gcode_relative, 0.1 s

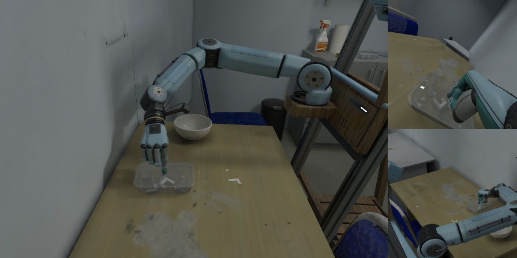R 771 341 53, -13 32 -94, -11 94 33, 0, tips 21 44 81, 18 48 124, 6 43 75, -10 40 66, -22 39 60. Camera 660 990 524, 3 -89 -45, -100 -5 2

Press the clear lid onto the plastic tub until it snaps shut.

G91 G1 X-0.2 Y-0.4 Z-4.8
